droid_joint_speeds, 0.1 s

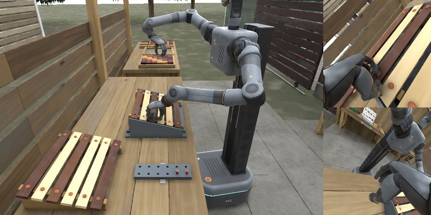R joints 101 98 -103 98 139 -104 -124, 417 -420 292, 0 1 -100, -77 64 1, 43, tips 17 17 124, 26 77 125, 6 76 125, -15 77 121. L joints 17 64 -41 115 35 -39 26, 567 220 89, 17 0 -99, -85 51 -15, 9, tips 17 -28 107, 25 -63 107, 6 -44 75, -13 -40 67. Torso joints 707. Base. Camera 692 1239 702, -15 -87 -47, -99 17 -1

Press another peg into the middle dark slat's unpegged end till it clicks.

[0.00, -0.02, 0.00, -0.02, 0.00, 0.00, 0.00, 0.56, 0.000, 0.000, 0.000, 0.000, 0.000, 0.000, 0.000, 0.000, 0.000, 0.000, 0.000, 0.000, 0.02, -0.07, -0.04, -0.12, -0.02, 0.05, -0.04, 0.90, 0.000, 0.000, 0.000, 0.003, -0.009, 0.008, 0.000, 0.000, 0.000, 0.000, 0.000, 0.000, -0.001, 0.000, 0.000, 0.00]
